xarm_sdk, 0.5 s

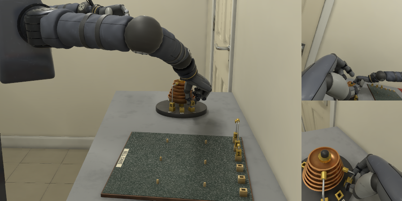R 562 -243 55, 0 35 -94, 100 -2 -1, 2, tips 15 35 124, 16 58 125, 7 45 63, -10 43 56, -22 42 51. L 435 70 310, -14 -92 -36, -91 27 -33, 11, tips 15 -28 124, 15 -65 126, 6 -43 74, -10 -40 67, -21 -39 59. Base. Camera -248 -1460 491, 45 85 -29, 88 -47 0
right.set_servo_cartesian([562.4, -242.6, 54.7, -179.6, -20.3, 89.0])
right.set_gripper_position(16)
right.move_thumb(15.3, 34.6, 124.1)
right.move_index(15.8, 58.4, 125.0)
right.move_middle(6.7, 44.6, 62.6)
right.move_ring(-10.0, 43.1, 56.1)
right.move_little(-21.9, 41.7, 50.6)
left.set_servo_cartesian([435.3, 69.7, 310.5, -137.2, -61.0, -145.4])
left.set_gripper_position(100)
left.move_thumb(14.7, -28.1, 124.1)
left.move_index(15.4, -65.2, 125.5)
left.move_middle(5.8, -43.5, 74.2)
left.move_ring(-10.2, -40.2, 66.5)
left.move_little(-21.2, -39.3, 59.2)
base.move(0.0, 0.0, 0.0)

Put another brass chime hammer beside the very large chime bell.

right.set_servo_cartesian([562.7, -242.6, 46.1, -179.6, -20.3, 89.0])
right.set_gripper_position(0)
right.move_thumb(16.2, 48.1, 119.9)
right.move_index(17.7, 45.8, 119.8)
right.move_middle(6.6, 44.6, 62.6)
right.move_ring(-10.1, 43.3, 56.0)
right.move_little(-21.1, 40.9, 51.1)
left.set_gripper_position(102)
left.move_thumb(14.9, -28.6, 124.1)
left.move_index(15.3, -65.0, 125.5)
left.move_middle(5.7, -43.5, 74.3)
left.move_ring(-10.3, -40.1, 66.1)
left.move_little(-20.7, -39.3, 59.3)
